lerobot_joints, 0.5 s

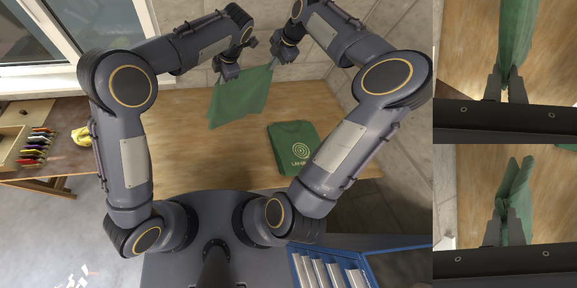R joints 10 35 21 60 -28 72 -103, 628 -254 1173, 29 11 -95, -89 -34 -31, 7. L joints -37 46 3 62 -34 78 -23, 548 -43 1173, 29 11 -95, -89 -34 -31, 8. Torso joints 589. Base. Head -2 61. Camera 40 -1 1584, 48 -2 -88, -4 -100 0
{"right_j1.pos": 10.0, "right_j2.pos": 35.3, "right_j3.pos": 21.2, "right_j4.pos": 59.7, "right_j5.pos": -27.9, "right_j6.pos": 72.2, "right_j7.pos": -102.6, "right_grip.pos": 6, "left_j1.pos": -37.4, "left_j2.pos": 45.8, "left_j3.pos": 2.9, "left_j4.pos": 62.1, "left_j5.pos": -34.1, "left_j6.pos": 77.7, "left_j7.pos": -23.5, "left_grip.pos": 7, "t1.pos": 588.6, "forward.pos": 0.0, "left.pos": 0.0, "turn_left.pos": 0.0, "pan.pos": -2.4, "tilt.pos": 60.9}

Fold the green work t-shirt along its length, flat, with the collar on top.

{"right_j1.pos": 10.0, "right_j2.pos": 35.4, "right_j3.pos": 21.2, "right_j4.pos": 59.6, "right_j5.pos": -27.9, "right_j6.pos": 72.3, "right_j7.pos": -102.6, "right_grip.pos": 5, "left_j1.pos": -37.4, "left_j2.pos": 45.9, "left_j3.pos": 2.9, "left_j4.pos": 62.0, "left_j5.pos": -34.1, "left_j6.pos": 77.7, "left_j7.pos": -23.5, "left_grip.pos": 5, "t1.pos": 588.6, "forward.pos": -5.7, "left.pos": 17.7, "turn_left.pos": 3.6, "pan.pos": -2.5, "tilt.pos": 60.9}
